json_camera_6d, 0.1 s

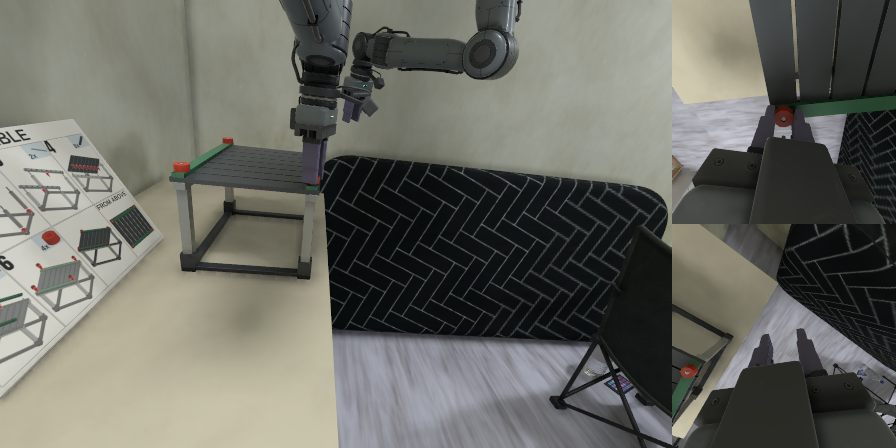R 50 -356 1008, -19 79 58, 67 -32 67, 36. L -44 -94 572, -11 91 40, 25 -37 90, 26. Base. Camera 381, 12 -91 -40
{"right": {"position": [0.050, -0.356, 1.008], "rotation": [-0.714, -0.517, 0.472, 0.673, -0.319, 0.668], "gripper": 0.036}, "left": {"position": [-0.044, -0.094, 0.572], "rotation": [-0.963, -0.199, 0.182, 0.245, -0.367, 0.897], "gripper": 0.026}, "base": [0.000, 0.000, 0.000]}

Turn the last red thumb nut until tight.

{"right": {"position": [0.050, -0.356, 1.008], "rotation": [-0.715, -0.516, 0.471, 0.671, -0.320, 0.669], "gripper": 0.036}, "left": {"position": [-0.044, -0.094, 0.573], "rotation": [-0.752, -0.342, 0.563, 0.649, -0.238, 0.723], "gripper": 0.020}, "base": [0.000, 0.000, 0.000]}
